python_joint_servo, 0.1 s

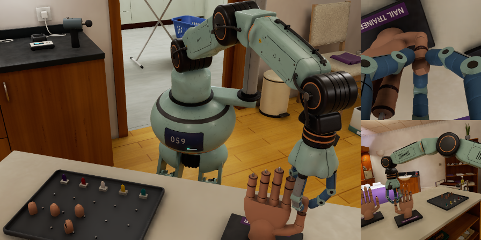R joints -35 49 49 -4 76 4, 537 377 160, 1 0 -100, 85 52 1, 15, tips 0 -16 146, 12 7 146, -14 8 146. Torso joints 285. Base. Camera 1192 267 684, -85 -21 -48, -25 97 1
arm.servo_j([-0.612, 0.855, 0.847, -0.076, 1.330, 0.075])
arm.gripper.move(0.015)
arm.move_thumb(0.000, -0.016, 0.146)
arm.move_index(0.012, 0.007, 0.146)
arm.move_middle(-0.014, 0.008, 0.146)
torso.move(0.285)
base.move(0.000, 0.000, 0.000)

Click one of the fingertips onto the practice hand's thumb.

arm.servo_j([-0.611, 0.867, 0.835, -0.073, 1.339, 0.055])
arm.gripper.move(0.000)
arm.move_thumb(0.000, 0.004, 0.135)
arm.move_index(-0.009, -0.008, 0.130)
arm.move_middle(0.009, -0.009, 0.129)
